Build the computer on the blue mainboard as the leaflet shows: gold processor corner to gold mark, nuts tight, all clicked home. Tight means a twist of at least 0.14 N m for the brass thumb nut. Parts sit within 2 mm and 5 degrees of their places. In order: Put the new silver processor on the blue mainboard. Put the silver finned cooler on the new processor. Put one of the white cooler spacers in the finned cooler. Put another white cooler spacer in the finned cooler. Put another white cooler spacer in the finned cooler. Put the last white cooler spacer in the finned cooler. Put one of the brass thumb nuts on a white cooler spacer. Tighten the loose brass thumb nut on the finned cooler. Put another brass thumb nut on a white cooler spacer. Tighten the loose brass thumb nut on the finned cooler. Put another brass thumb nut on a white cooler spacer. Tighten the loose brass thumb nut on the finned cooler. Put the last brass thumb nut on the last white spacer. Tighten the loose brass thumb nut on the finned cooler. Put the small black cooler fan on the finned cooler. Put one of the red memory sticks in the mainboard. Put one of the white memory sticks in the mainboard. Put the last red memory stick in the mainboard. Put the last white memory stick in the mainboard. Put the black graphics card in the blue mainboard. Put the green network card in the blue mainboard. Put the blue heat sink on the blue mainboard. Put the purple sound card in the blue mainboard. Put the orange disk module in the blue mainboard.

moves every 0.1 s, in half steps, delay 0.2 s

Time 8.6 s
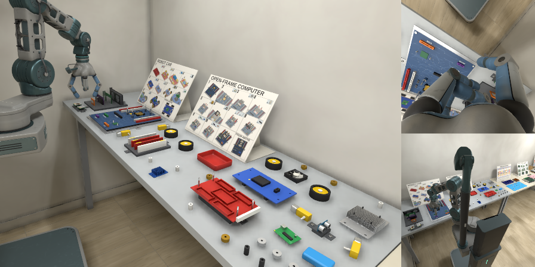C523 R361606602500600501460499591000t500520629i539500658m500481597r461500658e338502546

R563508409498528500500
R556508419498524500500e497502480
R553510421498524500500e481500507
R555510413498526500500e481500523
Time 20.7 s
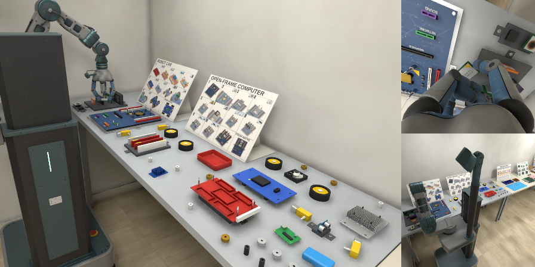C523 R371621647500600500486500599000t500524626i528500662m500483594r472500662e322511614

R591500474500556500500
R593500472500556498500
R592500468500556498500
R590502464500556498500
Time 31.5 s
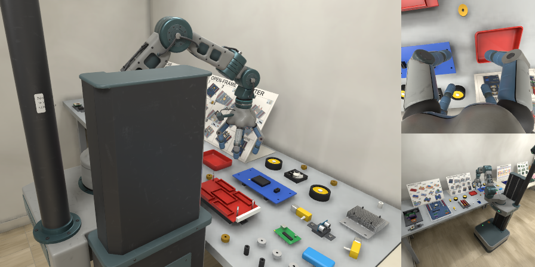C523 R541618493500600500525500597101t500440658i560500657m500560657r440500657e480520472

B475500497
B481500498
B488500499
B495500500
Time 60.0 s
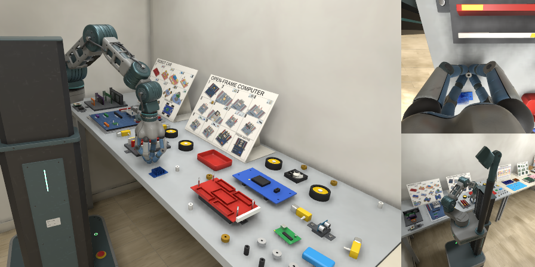C523 R455637504500600500599500486011t500487658i515500658m500516658r485500658e405531537

Ri487500492m500488493r513500492
R500494500
R500484500i488500494r512500494
R500466500t500507497m500489495
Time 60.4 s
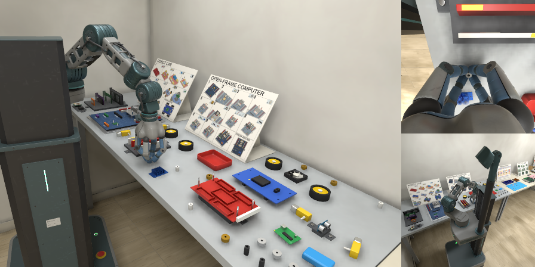C523 R455637504500600500599500486008t500488656i514500657m500515656r487500657e405531537

R500444502
R498438512500496500500
R494446527500490500500
R487464550500484500500t500509495i486500492m500487493r514500492
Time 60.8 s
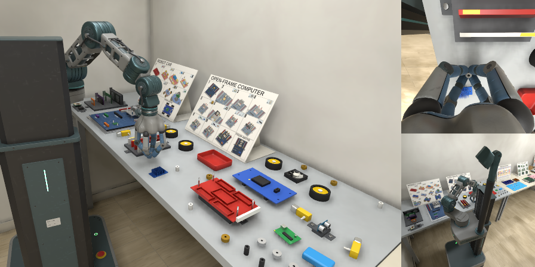C523 R455630504500600500599500486008t500488657i514500657m500515656r487500657e403528539

R483480575500476500500
R480490594498470502500i486500493
R478494605498466502500t500508496e460488559
R476496609500464500500
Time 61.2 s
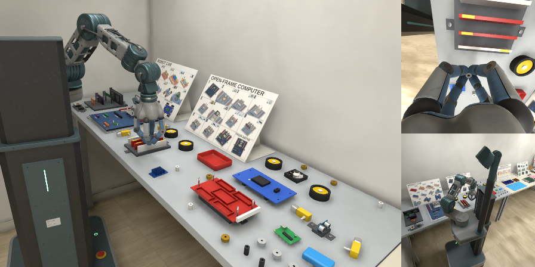C523 R452621517501600500600499501008t500488657i514500657m500515657r487500657e395521549

R476496609500464500500
R478496609500464502500
R476498611500464502500
R474496611500464502500
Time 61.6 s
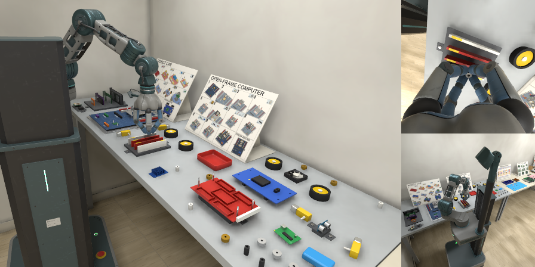C523 R448620538501600499597499524008t500488657i514500657m500515657r487500657e388519558

R476496611502464502500
R478496609502464500500
R476496609500464500500
R476496611500464500500
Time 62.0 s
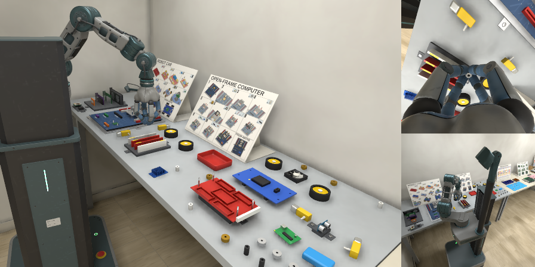C523 R442619565500600500585500552008t500488657i514500657m500515657r487500657e380516571

R476496611500464502500
R476496609502466502500
R476496609502466500500
R476496609500464500500
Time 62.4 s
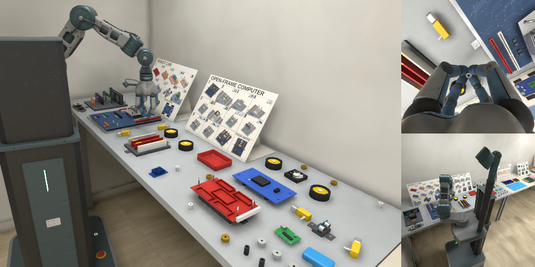C523 R438619585500600499571501571008t500488657i514500657m500515657r487500657e377516578

R476496609500464500500
R476496611500464500500
R476496611502464500500
R478498607502466500500
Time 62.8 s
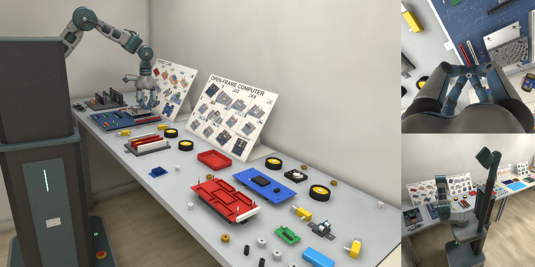C523 R433618609500600499550501587008t500488657i514500657m500515657r487500657e374518588

R479498598500468500500
R482500584500472500500
R486508565502478500500e499522531
R491512544502486500500
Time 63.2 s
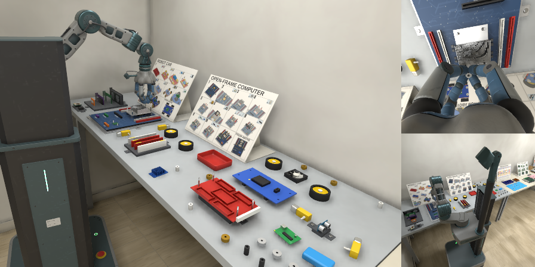C523 R428617635500600499523501597008t500488657i514500657m500515657r487500657e373522600

R493510523502492500500
R500508510502496500500
hold
hold
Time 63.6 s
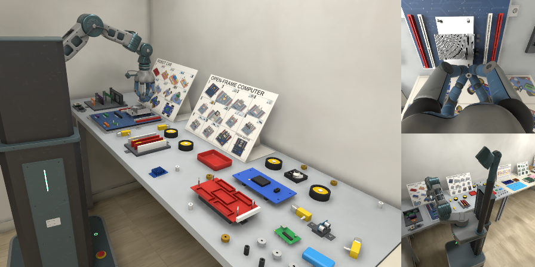C523 R426619643500600499514500599008t500488657i514500657m500515657r487500657e373525603

hold
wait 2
R500502498
R501504496
R501506496
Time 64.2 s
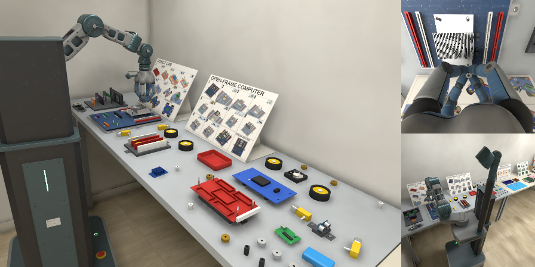C523 R426620643500600500513500599008t500488657i514500657m500515657r487500657e373525603

R500506498
R500504500
R500502502i485500492m500486492r514500493
hold
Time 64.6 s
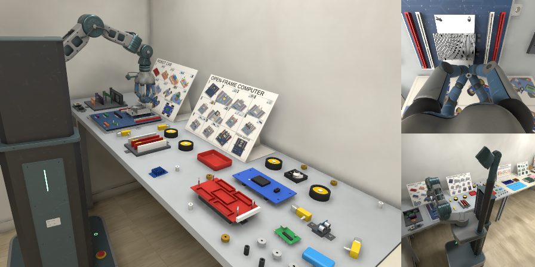C523 R426621642500600500513500599008t500488657i514500657m500515657r487500657e374525603

R500500500
hold
hold
hold
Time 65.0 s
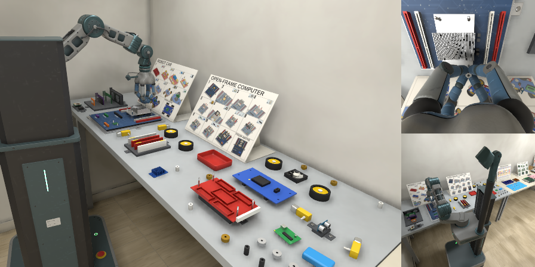C523 R426621642500600500513500599008t500488657i514500657m500515656r487500657e374525603

R500502500498500500500
R500504500
R500506500
R500504498
R500504498
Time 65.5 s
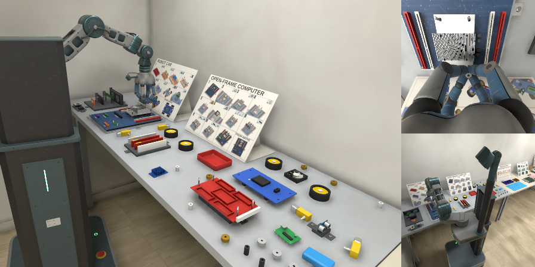C523 R426622642500600499513501599008t500488657i514500657m500515656r487500657e374526603

hold
R498504500
R498506500
R500512500
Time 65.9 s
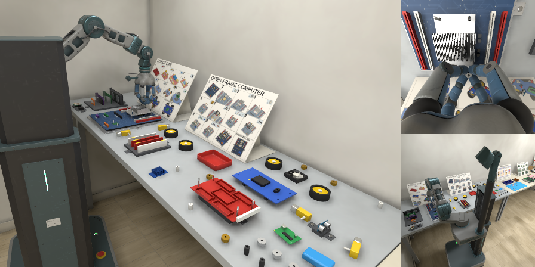C523 R426622642500600499513501599008t500488657i514500657m500515656r487500657e374526604

R500518500
R500518500
R500518500
R500514500
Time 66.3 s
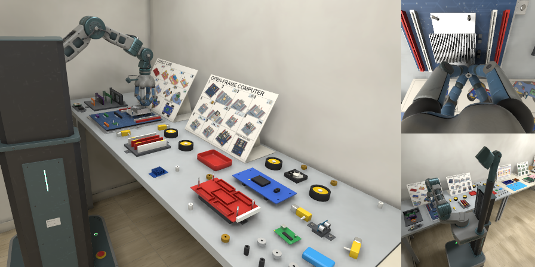C523 R426625642500600499513501599008t500488657i514500657m500515656r487500657e375527604

R500510500
hold
hold
hold
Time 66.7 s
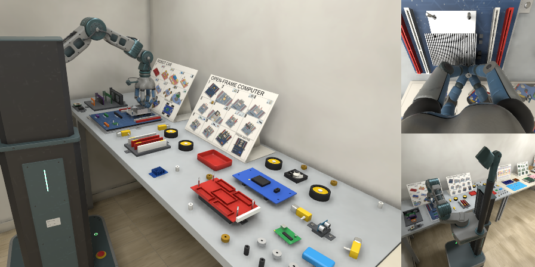C523 R426628642500600499513501599008t500488657i513500657m500515656r487500657e376528605

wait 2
Rt500504498i493500496m500493496r507500496
Rt500500499i499500500m500499500r499500500
Rt500498500i502500500m500502500r498500500
R498498500t500496500i504500500m500504500r496500500
R498488500
R498474498
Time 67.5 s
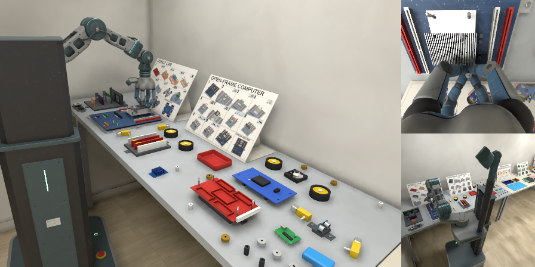C523 R426628642500600499513501599012t500486657i515500657m500517657r484500657e376528605

R500452498t500497500m500499500
R504434497t500498500i501500500m500499500r499500500
R508438485498504500500i501500500m500500501r499500500
R511454468498510502500t500499501
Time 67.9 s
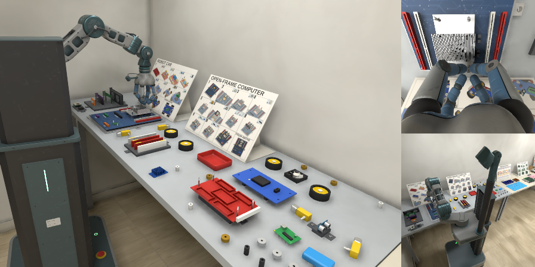C523 R426618642500600499513501599017t500482657i518500657m500518656r482500657e373524603

R520478444500518502500
R530494421500524500500
R538502403500528500500
R540506393500532500500
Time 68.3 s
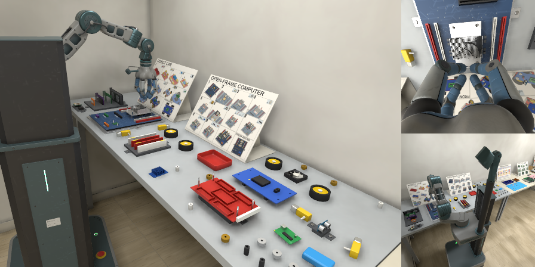C523 R429612633500600499523501597019t500481658i518500657m500519657r481500657e373521599

R542508388500534500500
R542508388498532500500
R542506388498532500500e522502458
R542506388500534500500
